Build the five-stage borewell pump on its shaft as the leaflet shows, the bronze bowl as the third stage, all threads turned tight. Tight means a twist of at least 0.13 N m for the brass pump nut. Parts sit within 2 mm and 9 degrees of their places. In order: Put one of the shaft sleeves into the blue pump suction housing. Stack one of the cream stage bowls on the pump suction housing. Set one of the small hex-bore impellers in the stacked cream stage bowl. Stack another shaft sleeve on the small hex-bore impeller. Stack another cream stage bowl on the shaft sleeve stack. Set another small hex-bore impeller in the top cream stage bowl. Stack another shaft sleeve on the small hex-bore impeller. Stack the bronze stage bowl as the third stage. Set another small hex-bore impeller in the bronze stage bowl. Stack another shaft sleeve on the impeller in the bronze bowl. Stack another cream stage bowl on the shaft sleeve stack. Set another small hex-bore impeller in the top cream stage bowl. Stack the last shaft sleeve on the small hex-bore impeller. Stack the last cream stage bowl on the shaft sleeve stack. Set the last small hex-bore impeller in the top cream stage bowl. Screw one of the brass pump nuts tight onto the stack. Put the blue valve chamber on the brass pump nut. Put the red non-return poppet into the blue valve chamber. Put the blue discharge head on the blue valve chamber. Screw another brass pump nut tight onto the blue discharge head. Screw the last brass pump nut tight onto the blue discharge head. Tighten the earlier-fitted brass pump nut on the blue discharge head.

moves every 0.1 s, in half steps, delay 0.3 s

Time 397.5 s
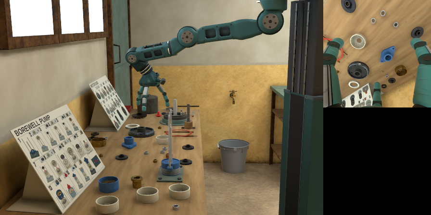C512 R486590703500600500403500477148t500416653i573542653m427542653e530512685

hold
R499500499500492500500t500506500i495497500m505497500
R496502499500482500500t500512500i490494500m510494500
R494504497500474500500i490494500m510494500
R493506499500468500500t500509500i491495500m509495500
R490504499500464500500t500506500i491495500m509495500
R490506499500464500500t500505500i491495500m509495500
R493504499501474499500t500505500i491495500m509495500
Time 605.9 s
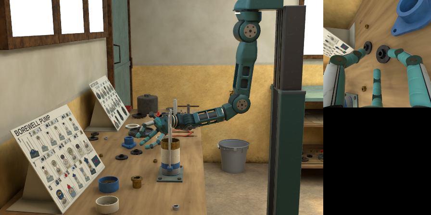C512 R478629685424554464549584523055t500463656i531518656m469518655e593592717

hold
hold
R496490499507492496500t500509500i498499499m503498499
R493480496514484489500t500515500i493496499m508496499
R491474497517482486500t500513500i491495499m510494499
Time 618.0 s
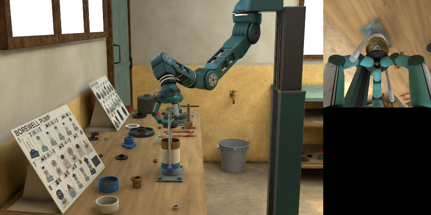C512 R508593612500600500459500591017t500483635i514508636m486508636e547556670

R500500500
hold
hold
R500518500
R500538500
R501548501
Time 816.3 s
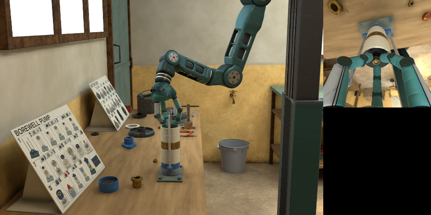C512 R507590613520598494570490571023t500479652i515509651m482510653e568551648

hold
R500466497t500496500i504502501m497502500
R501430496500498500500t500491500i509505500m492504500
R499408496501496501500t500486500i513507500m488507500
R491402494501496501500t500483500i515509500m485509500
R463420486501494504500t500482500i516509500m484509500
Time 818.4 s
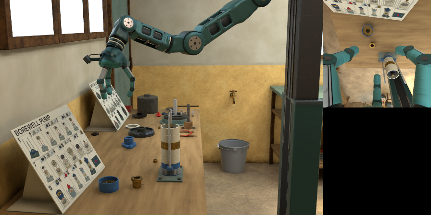C512 R459557593500600500556500583088t500448652i545526652m455526653e528516631

B480500500
B474500500
B480500500
B492500499
B499500495
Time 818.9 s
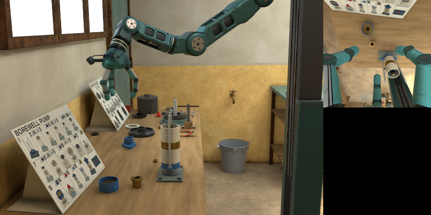C512 R463558593500600500556500583088t500448652i545526652m455526653e532516631

B501500488
B501500480
B501500473
R510492501 B500500467
B499500460
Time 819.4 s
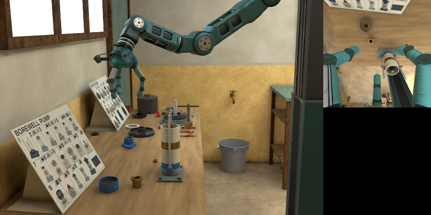C512 R466558596500600500558500582088t500448652i545526652m455526653e537516632

R503498503 B499500455
R494504503 B500500449
B501500444
B500500439
R503498503 B500500434
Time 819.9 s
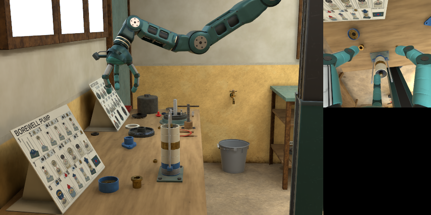C512 R460557620499600500569500573088t500448652i545526652m455526653e535516644

B500500430
B500500427
B500500424
B500500421
B500500419
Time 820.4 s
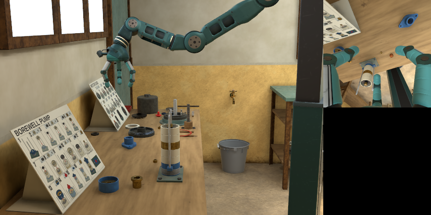C512 R456557662500600500585500553088t500448652i545526652m455526653e535516666

B500500418
B500500416
B500500416
B500500417
B500500417
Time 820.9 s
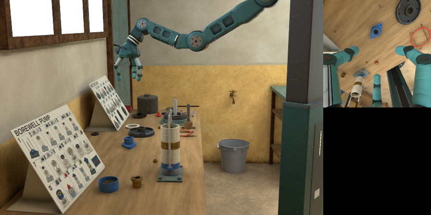C512 R466558713500600500597500525088t500448652i545526652m455526653e542516692

B500500419
B500500421
B500500424
B500500427
B500500430
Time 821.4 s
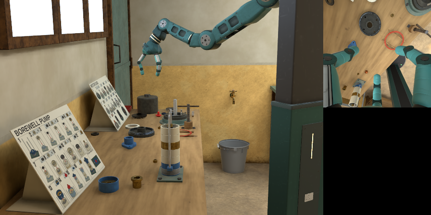C512 R492557759500600500600500494088t500448652i545526652m455526653e558516716

B500500434
B500500439
B500500444
B500500449
R499498499 B500500456
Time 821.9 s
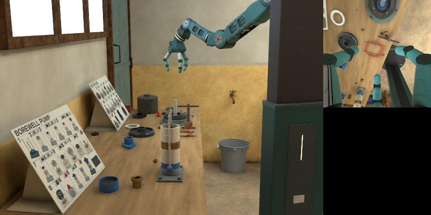C512 R524557791500600500595500467088t500448652i545526652m455526653e577516732

B500500462
B500500468
B500500474
R499500499 B500500481
B500500487
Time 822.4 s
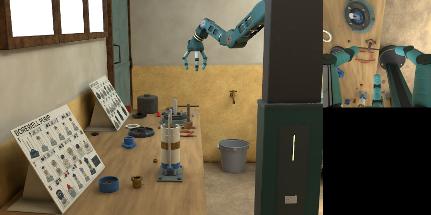C512 R549557806500600500587500451088t500448652i545526652m455526653e592516740

R497500500
R497500500
hold
hold
hold
